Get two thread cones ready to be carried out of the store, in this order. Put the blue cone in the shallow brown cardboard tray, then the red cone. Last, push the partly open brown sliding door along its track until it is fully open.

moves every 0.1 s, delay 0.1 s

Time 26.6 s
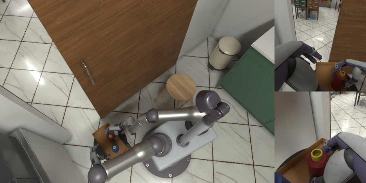C566 R447916327473576442409500542047t517518637i525579638m505583638r486577634 L439876295538577551580500440099t517507637i528391638m506391638r483390634

hold
Rt500515498i500492499m500495499r500498500
R501500501t500505500i500497500m500498500r500499500
R501499501t500499500i500501500m500501500r500501500
Rt500499500i500501500m500501500r500501500
R500499501t500499500i500502500m500502500r500502500
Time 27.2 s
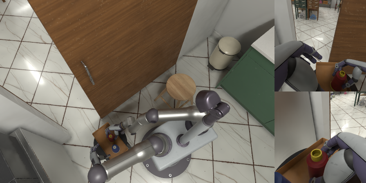C566 R447916327473577442409500542049t517516637i525580638m505583638r486577634 L439876295538577551580500440099t517507637i528391638m506391638r483390634

R500497502t500498500i500502500m500503500r500503500
R501490505t500495500i501507500m500506500r499508500
R503482509502499500500t500491500i501512500m500510500r499515500
R505471516505498502500t500487500i502516500m500514500r498517500
R506463521508496503500t500485500i502518500m500517500r498520500
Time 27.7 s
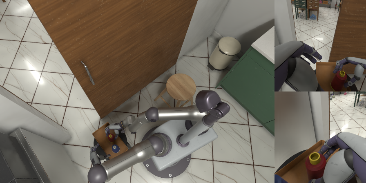C566 R447913328473577442409500542058t517513637i526586638m506589638r485583634 L439876295538577551580500440099t517507637i528391638m506391638r483390634

R506463523512494504500t500486500i502516500m500515500r498517500
R505465522515493505500r499512500
R505471519517494505500
R503475517517494505500
R501478515517494504500
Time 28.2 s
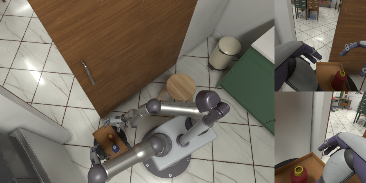C566 R451894341470587460407483531100t516493637i528609638m506609638r483609634 L439876295538577551580500440099t517507637i528391638m505391638r483390634

R500480515518495504500
R499480514518495504500
R499480513518495504500
R498479513518495504500
R498478513518496504500
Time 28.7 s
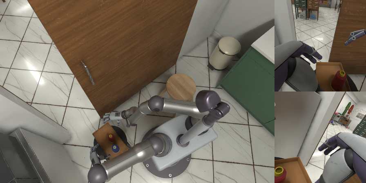C566 R451883350466593487406468514100t516493637i528609638m506610638r483609634 L439876295538577551580500440099t517507637i528391638m505391638r483390634

R498477513518497503500
R497477512518497503500
R496475512519497503500
R496474512519498503500
R497473512518498503500
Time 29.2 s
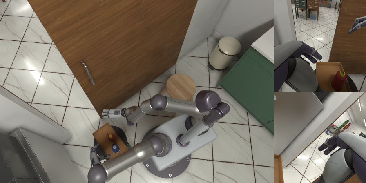C566 R450871358460591513408460497100t516493637i528609638m505610638r483609634 L439876295538577551580500440099t517507637i528391638m506391638r483390634

R496471513518498503500
R496470514519498503500
R496471515519499503500
R496471515519499503500
R495471515519499503500
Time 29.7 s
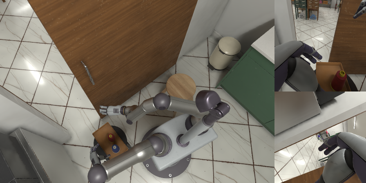C566 R447854367454577545411460479100t516493637i528609638m506610638r483609634 L439876295538577551580500440099t517507637i528391638m505391638r483390634

R495471515519499502500
R495472516519499502500
R496472516519499502500
R496473516519499501500
R496474515519499501500
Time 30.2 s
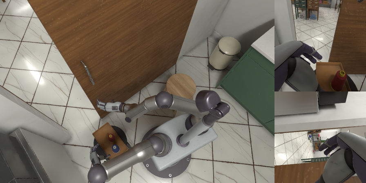C566 R445837377451555568413467464100t516493637i528609638m506610638r483609634 L439876295538577551580500440099t517507637i528391638m505391638r483390634

R495475515519500500500
R495474516519500500500
R495475516519500500500
R496476515519501500500
R495476515519501499500
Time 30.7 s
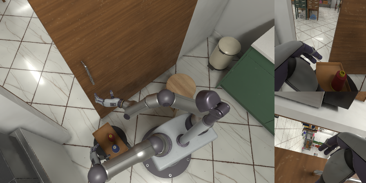C566 R442822386450528582413482454100t516493637i528609638m505610638r483609634 L439876295538577551580500440099t517507637i528391638m506391638r483390634

R495478514517501499500
R495481514516501499500
R495485512512501499500
R495491510508500499500
R497495505504500500500
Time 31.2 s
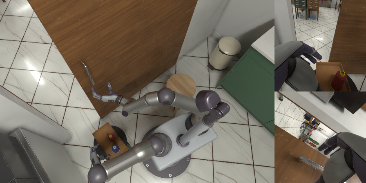C566 R440810394453503588412498453100t516493637i528609638m506610638r483609634 L439876295538577551580500440099t517507637i528391638m506391638r483390634

hold
hold
hold
hold
R494501504
R488501509
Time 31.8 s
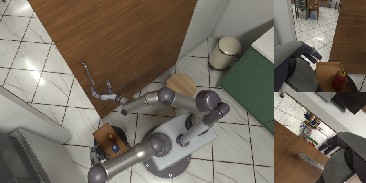C566 R439808395453500588412500453100t516493637i528609638m506610638r483609634 L439876295538577551580500440099t517507637i528391638m506391638r483390634

R485500515
R484499519
R484500522
R488500523
R496500521
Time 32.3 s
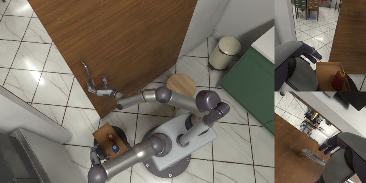C566 R431808405453500588412500453100t516493637i528609638m505610638r483609634 L439876295538577551580500440099t517507637i528391638m505391638r483390634

R504500517
R509499514
R512500512
R515501513i500498500
R520501517i499492502r500499500
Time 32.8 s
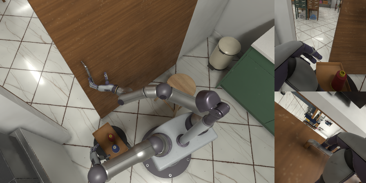C566 R434808412452500588412500452105t516493637i529618636m505611638r483613634 L439876295538577551580500440099t517507637i528391638m505391638r483390634

R528501524i499486504m500497500
R536501531i498480506m500492501r501490502 L501499500
R543501538i497475507m500488501r501486503
R548501541i497471507m500486501r502484503
R549501542i497469507m500485501r502482503
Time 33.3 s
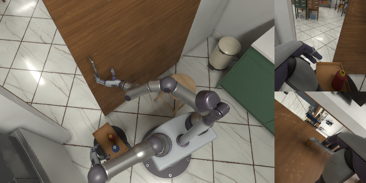C566 R447808423452500588412501452106t516493637i529624633m506617637r482619632 L439876295538577551580500440099t517507637i528391638m505391638r483390634

R549501542i497468507m500486501r502482503 L500500500
R548501541i497469506m500488501r501484502
R548501541i497471505
R548501541i497472504r501489501
R549501541m500495500 L500499501
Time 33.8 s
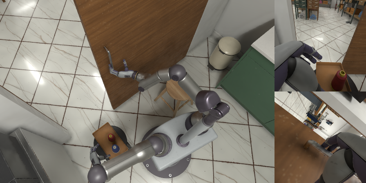C566 R469808440452500588412500452099t516493637i528611637m505606638r483608634 L439877295538577551580500440099t517507637i528391638m506391638r483390634

R549500541i497474503m500497500r501492501
R549500541i497473503m500498500
R549500541r501493501 L501500500
R549500541m500499500r501494501
R549500541m500500499r501495501
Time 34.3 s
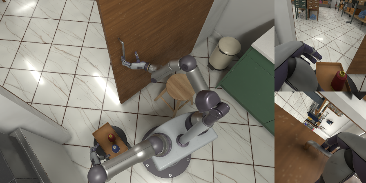C566 R490808457451500587413500451098t517493637i528610638m505606638r483607634 L439876295538577551580500440099t517507637i528391638m506391638r483390634

R550500542i497473503m500501500
R550500542m500501500r500495501
R550500542i497472503m500501500r500495501
R550500542i497471503r500495500
R550500541m500501500r500495500
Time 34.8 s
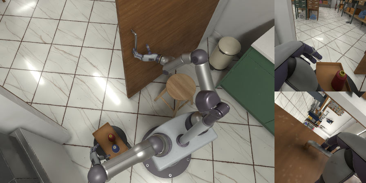C566 R512808474451500587413500451100t517493637i528611638m505608638r483608634 L439876295538577551580500440099t517507637i528391638m506391638r483390634

R550500542i497470503r500496500
R551500542m500501500
R551500542i497469503
R550499541m500501500r500496501
R547499538
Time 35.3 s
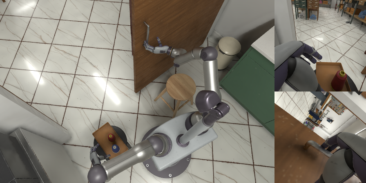C566 R533809491451500587413500451101t517493637i528611638m505609638r483609634 L439876295538577551580500440099t517507637i528391638m505391638r483390634

R542499535i497468502r500497501
R536500529r500498500
R530499524
R524499519i498474501r500502499
R520499516i498477501r500504499
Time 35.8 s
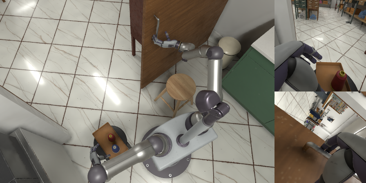C566 R548809503451500587413500451097t517493637i527603639m505610638r483606634 L439876295538577551580500440099t517507637i528391638m505391638r483390634

R518499514i498479501
R519499514i498477502
R516499513
hold
Ri497468504r500497501
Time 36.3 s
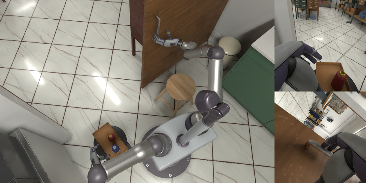C566 R551809505450500587413500450103t517493637i528614637m505611638r483612633 L439877295538577551580500440099t517507637i528391638m505391638r483390634

Ri497466504
R513499510i497465504m500498500r500496501
R507499506i496464504r500495501
R501499500i496463503
R499499491i496464502r500496501
R501499481i497468501r500499500
R512499470i498476500r500501500 L500500500
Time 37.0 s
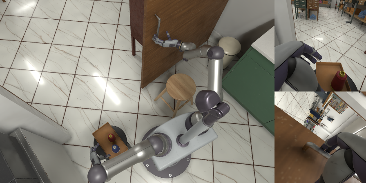C566 R549809503452500588412500452096t517493637i527601640m506609638r483608634 L439876295538577551580500440099t517507637i528391638m506391638r483390634

R522500461i498483500r500502500
R524500460i500499500
R520500462i502523500 L500500500
R516499471500500500500i503527498
R510499481i502522498
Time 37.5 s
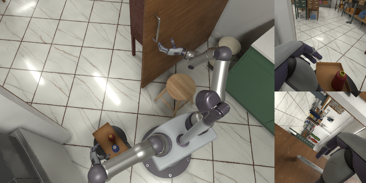C566 R558809484453500588412500453089t517493637i526587641m506609638r483610634 L439876295538577551580500440099t517507637i528391638m505391638r483390634

R505500490i501511498 L500500500
hold
hold
hold
hold
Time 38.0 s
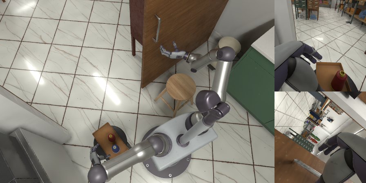C566 R561808478453500588412500453100t517493637i528609638m505609638r483610634 L439876295538577551580500440099t517507637i528391638m505391638r483390634

hold
hold
hold
hold
hold
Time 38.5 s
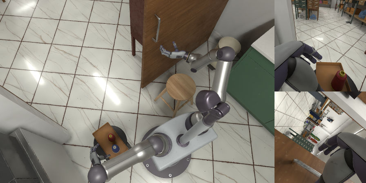C566 R561808478453500588412500453100t517493637i528609638m506609638r483610634 L439876295538577551580500440099t517507637i528391638m506391638r483390634

done
